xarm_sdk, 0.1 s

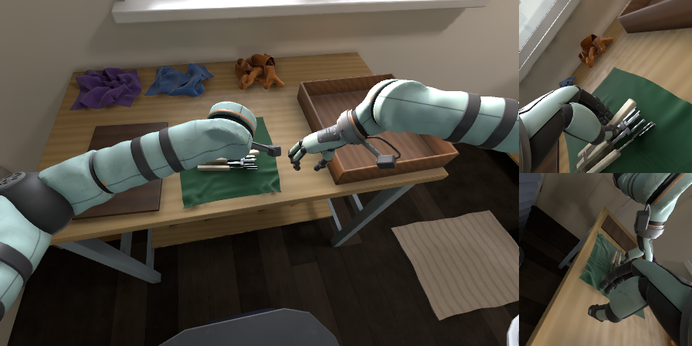R 462 -194 71, 1 3 -100, 26 96 3, 30, tips 12 18 105, 17 60 105, 4 61 105. L 547 -52 42, 0 0 -100, -99 11 0, 8, tips 13 -29 104, 17 -50 105, 3 -49 105. Base. Camera 202 -17 488, 52 -14 -84, -18 -98 5
right.set_servo_cartesian([462.3, -193.7, 71.5, 178.1, 0.2, 164.8])
right.set_gripper_position(315)
right.move_thumb(12.1, 17.9, 104.8)
right.move_index(17.3, 60.1, 105.1)
right.move_middle(3.7, 60.7, 105.5)
left.set_servo_cartesian([547.1, -52.4, 42.3, -179.8, -0.2, -96.3])
left.set_gripper_position(84)
left.move_thumb(13.0, -28.6, 104.0)
left.move_index(17.1, -49.6, 104.9)
left.move_middle(3.2, -48.8, 105.5)
base.move(0.0, 0.0, 0.0)

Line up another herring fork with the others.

right.set_gripper_position(317)
right.move_thumb(12.2, 17.7, 104.8)
right.move_index(17.3, 59.8, 105.4)
right.move_middle(3.7, 60.4, 105.4)
left.set_servo_cartesian([542.5, -52.8, 40.9, -180.0, -0.2, -96.3])
left.set_gripper_position(0)
left.move_thumb(13.9, -41.9, 99.0)
left.move_index(17.5, -41.2, 101.5)
left.move_middle(3.6, -43.8, 102.8)
base.move(0.1, 0.1, 0.0)
